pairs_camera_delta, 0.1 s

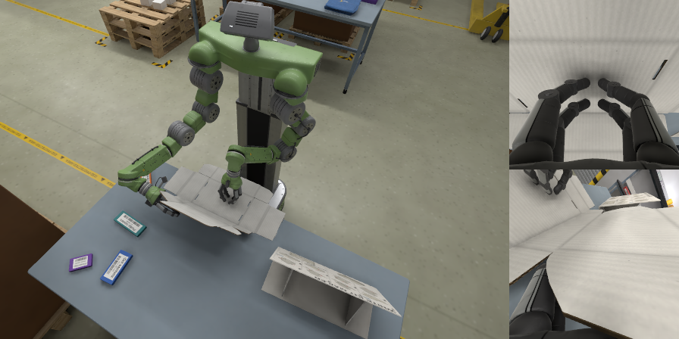R -329 176 1176, 82 57 9, 6 7 -100, 13, tips 18 -15 147, 18 14 147, -18 14 147, -18 -14 147. L -122 140 1303, -17 80 58, 88 38 -26, 11, tips 18 13 147, 18 -14 146, -18 -13 146, -18 14 146. Base. Camera 1959, 2 -59 -80

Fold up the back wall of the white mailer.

R: position x=+9 y=-14 z=+7 rotation rx=-5.8 ry=-6.7 rz=-2.4 grip=-1 thumb thumb_x=+0 thumb_y=+0 thumb_z=+0 index index_x=+0 index_y=+0 index_z=+0 middle middle_x=+0 middle_y=-1 middle_z=+1 ring ring_x=+0 ring_y=+1 ring_z=+1 | L: position x=+0 y=+8 z=+10 rotation rx=+0.0 ry=-0.2 rz=+0.1 grip=+22 thumb thumb_x=+1 thumb_y=+11 thumb_z=+3 index index_x=+0 index_y=-10 index_z=+3 middle middle_x=+0 middle_y=+0 middle_z=+0 ring ring_x=+0 ring_y=+0 ring_z=+0 | base forward=+0 left=+0 turn_left=+0.0
